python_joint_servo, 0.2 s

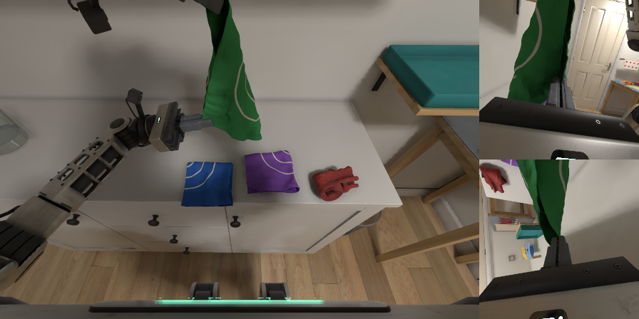R joints 126 -20 -107 64 87 -113 -62, 472 41 1186, 53 -63 -57, 76 65 -1, 2. L joints 24 32 -32 83 141 -68 -97, 445 72 976, 1 -98 20, -100 -2 -4, 2. Torso joints 423. Base. Head 0 54. Camera 113 0 1286, 58 0 -81, 0 -100 0
right.servo_j([2.199, -0.352, -1.871, 1.109, 1.523, -1.966, -1.086])
right.gripper.move(0.002)
left.servo_j([0.423, 0.564, -0.551, 1.455, 2.467, -1.181, -1.694])
left.gripper.move(0.002)
torso.move(0.423)
base.move(0.000, 0.000, 0.000)
head.move(0.000, 0.948)

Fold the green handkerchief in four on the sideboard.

right.servo_j([2.235, -0.345, -1.881, 1.120, 1.581, -1.919, -0.959])
right.gripper.move(0.000)
left.servo_j([0.420, 0.596, -0.543, 1.482, 2.468, -1.178, -1.674])
left.gripper.move(0.000)
torso.move(0.422)
